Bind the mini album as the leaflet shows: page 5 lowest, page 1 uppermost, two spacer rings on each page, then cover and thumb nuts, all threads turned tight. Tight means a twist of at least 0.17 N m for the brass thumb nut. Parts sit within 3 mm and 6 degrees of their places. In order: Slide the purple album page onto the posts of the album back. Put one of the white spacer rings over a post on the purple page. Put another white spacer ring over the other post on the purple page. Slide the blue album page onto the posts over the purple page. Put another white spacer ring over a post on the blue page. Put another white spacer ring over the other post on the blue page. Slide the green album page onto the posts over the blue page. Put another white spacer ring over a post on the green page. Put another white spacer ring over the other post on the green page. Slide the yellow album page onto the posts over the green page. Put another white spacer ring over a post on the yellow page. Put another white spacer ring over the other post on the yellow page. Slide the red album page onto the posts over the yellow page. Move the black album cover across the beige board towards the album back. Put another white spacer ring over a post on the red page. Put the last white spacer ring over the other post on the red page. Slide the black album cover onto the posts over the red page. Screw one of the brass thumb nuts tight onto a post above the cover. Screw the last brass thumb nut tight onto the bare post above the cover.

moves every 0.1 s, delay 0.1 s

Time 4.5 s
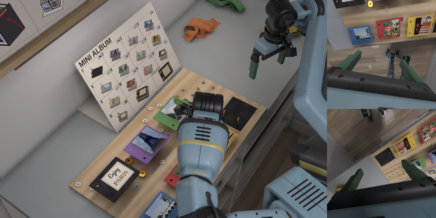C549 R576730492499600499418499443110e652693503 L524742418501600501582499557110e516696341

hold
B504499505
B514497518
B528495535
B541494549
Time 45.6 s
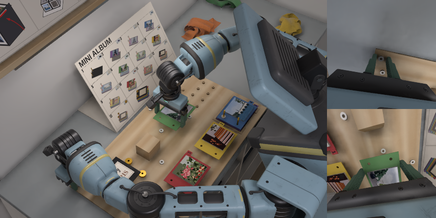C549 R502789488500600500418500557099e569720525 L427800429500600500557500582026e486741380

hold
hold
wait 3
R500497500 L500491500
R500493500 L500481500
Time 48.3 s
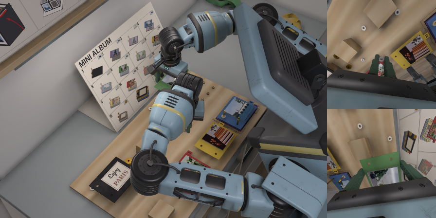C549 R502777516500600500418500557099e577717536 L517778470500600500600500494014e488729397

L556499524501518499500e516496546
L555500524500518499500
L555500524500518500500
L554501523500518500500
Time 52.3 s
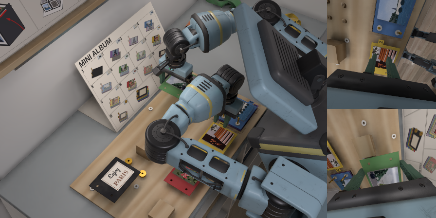C549 R508777514499600500418499557099e580715539 L543783479500600500582500443027e496730423

R559501484 L442500468499500500500
R564501482 L442500468e485503443
R565501481 L442501468e490501444
R564502482 L443503469e495502450
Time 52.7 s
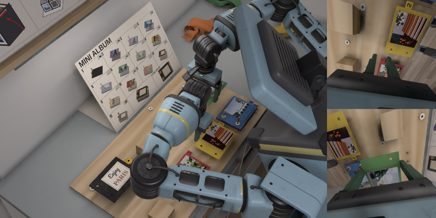C549 R534778507499600500418499557099e595709550 L518783464500600500582500443027e487733397

R557503484 L449507473
R548505487 L459512478
R534505491 L474514486
R520505494e508496502 L487513493
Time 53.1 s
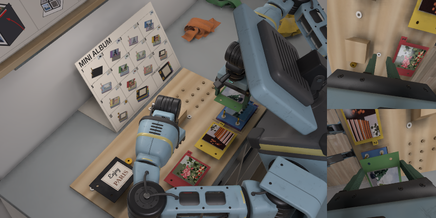C549 R558779502500600500418500557099e608706557 L497787453500600501582500443027e486735378

R509504497e502498500 L496509498
R503503499 L499505500
R501502500
R500501500
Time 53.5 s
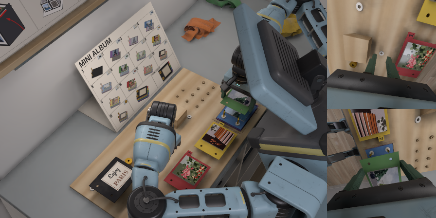C549 R561781500500600500418500557099e610706558 L495790451500600500582500443027e487737375

L500500500
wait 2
R497506496501500500500 L500509499
R494513493501501500500 L500518499
R495516494501501500500 L499521499
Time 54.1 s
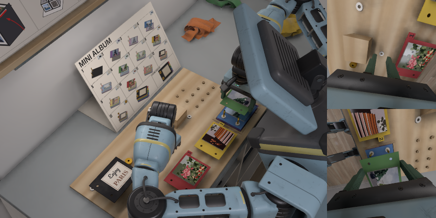C549 R561782500500600500418500557099e609706557 L495791451500600500582500443027e487738375

R498515498 L500517500
R500515499 L501511500
R500516500 L500506500500500500483
R500517500e495506500
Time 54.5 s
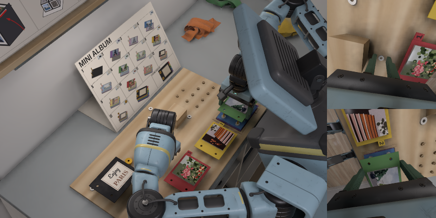C549 R560790498500600501418500558099e604711556 L495799451500600500582500443027e487742375

R500518500 L500501500
R500513500
R500507501500500501510
hold
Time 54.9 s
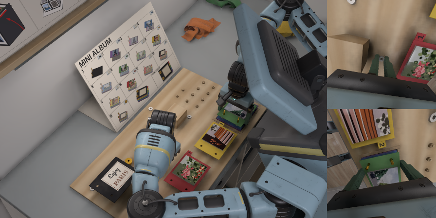C549 R560796498501600501418500558100e602713556 L495800451500600500582500443014e487742375

hold
hold
hold
hold
R500494500 L500492500
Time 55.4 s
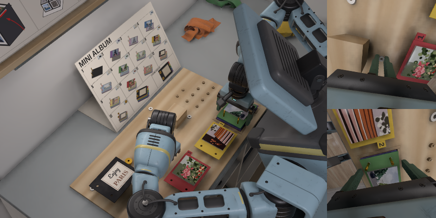C549 R560796498500600501418499558110e602713557 L495800451500600500582500443014e487742375

R500488500 L500482500
R500478500 L502470501e500483504
R500468502 L507461504e500478508
R500460508 L521462512
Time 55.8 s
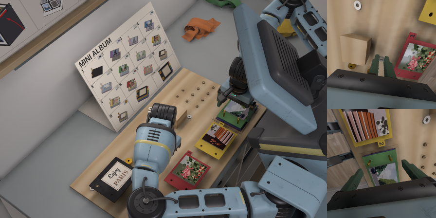C549 R560787499500600501418499558110e605708557 L497787452500600500582500443014e487735376

R501457516 L535470520
R501461526 L546482526
R501468535500499499500e529506513 L553492530e504491547
R501480543e530513515 L555498531e509491551
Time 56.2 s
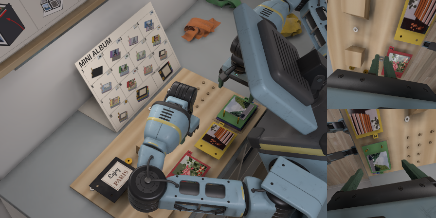C549 R560771507499600501418499558110e614704559 L513779461500600500582500443014e486731387

R501491549e530512513 L555500531e512494553
R501497551500500500500e528511510 L555500531e517495552
R501500550e525512509 L556500531
R502502547500499500500e520510506 L555501530
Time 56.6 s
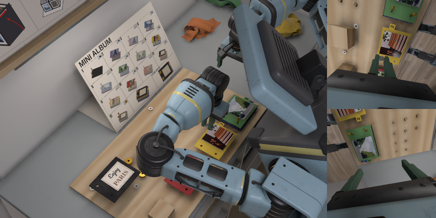C549 R559767529500600501418499557110e627710565 L537778476500600499582500443014e491728411

R501503543 L553501529501500500500
R500503533500500500500 L547502526
R500503522 L538503521
R500504514 L525505513
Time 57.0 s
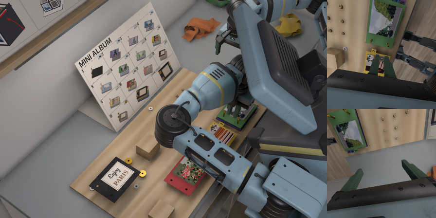C549 R559768546500600500417500556110e634714567 L559779488500600500582500443014e503727433

R500504508 L514505507
R500503503 L506504504
R500502501500500500500 L502503502
hold
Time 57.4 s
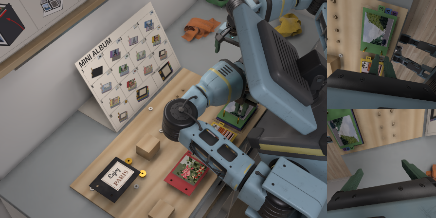C549 R559770549500600500417500556110e635715568 L564781492500600500582500443014e508728439

hold
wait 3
L499507498
L499514497
L499515498e498506499
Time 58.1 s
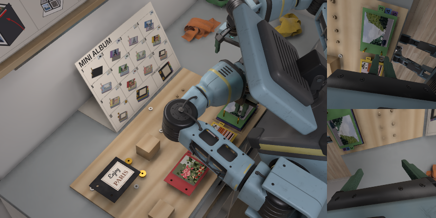C549 R559770549500600500417500556110e635716568 L564782491500600500582500443014e508729439

L500513500e498504499
L500513500e500504500
L500515500
L500516500
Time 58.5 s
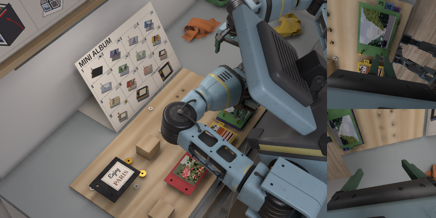C549 R559770549500600500417500556110e635716568 L564788491500600500582500443014e507731439

L500515500
L500509500
L501505500500500500513
hold
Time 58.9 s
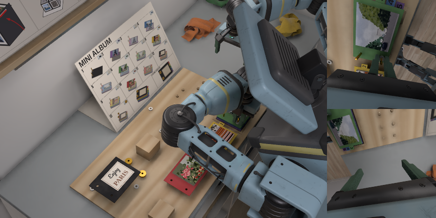C549 R559770549500600500417500556110e635715568 L564794491500600500582500443014e507734439

hold
hold
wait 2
L499491500
L499482500
